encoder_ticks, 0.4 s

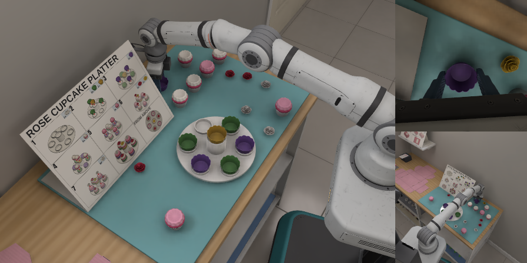R joints 13 75 37 -1 69 -25, 791 -176 34, -1 -1 -100, 21 -98 1, 57. Torso joints 580. Camera 325 736 1096, 20 -56 -80, -95 -32 -1
2200,2897,2470,2041,2829,1762,57,580

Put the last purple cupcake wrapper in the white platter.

2211,2818,2567,2041,2811,1752,52,580
